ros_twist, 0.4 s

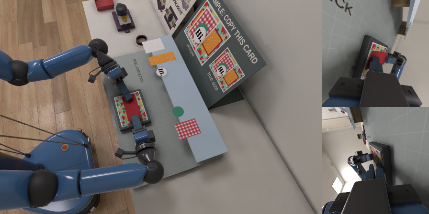R 582 -82 918, 0 97 -26, 0 -26 -97, 8. L 581 27 914, 27 -81 -52, 16 -50 85, 0. Base. Camera 561 -385 1630, 17 41 -90, 95 -32 3

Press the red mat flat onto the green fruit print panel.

right_twist: {linear: {x: 0.002, y: -0.009, z: 0.002}, angular: {x: 0.00, y: 0.00, z: 0.00}}
right_gripper: {position: 0.009}
left_twist: {linear: {x: 0.000, y: 0.000, z: 0.000}, angular: {x: 0.00, y: 0.00, z: 0.00}}
left_gripper: {position: 0.000}
cmd_vel: {linear: {x: 0.000, y: 0.000}, angular: {z: 0.000}}
